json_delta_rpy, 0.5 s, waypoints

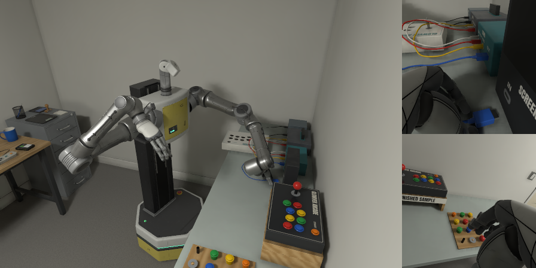R 380 -382 333, 18 18 -97, 94 -33 12, 104, tips 9 -10 133, 25 112 135, 7 113 135, -11 113 131. L 715 119 4, 48 27 -84, 49 -87 0, 10, tips 17 -32 122, 18 -71 123, 7 -47 80, -11 -44 71. Base. Camera 1080 -1024 904, -53 71 -47, 80 60 -1

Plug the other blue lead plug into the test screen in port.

{"right": {"position": {"x": 0.9, "y": 0.2, "z": -0.2}, "rotation": {"roll": 0.6, "pitch": 0.1, "yaw": 0.6}, "thumb": {"thumb_x": 0.0, "thumb_y": 0.1, "thumb_z": 0.0}}, "left": {"position": {"x": 0.4, "y": 0.3, "z": -3.7}, "rotation": {"roll": -0.2, "pitch": 0.1, "yaw": 0.3}, "grip": 0.00, "thumb": {"thumb_x": 0.7, "thumb_y": -11.2, "thumb_z": -2.3}, "index": {"index_x": 1.6, "index_y": 11.5, "index_z": -3.3}, "middle": {"middle_x": 0.0, "middle_y": -0.1, "middle_z": -5.1}, "ring": {"ring_x": 0.0, "ring_y": 0.0, "ring_z": -4.8}}, "base": {"forward": -0.1, "left": -0.1, "turn_left": 0.0}}
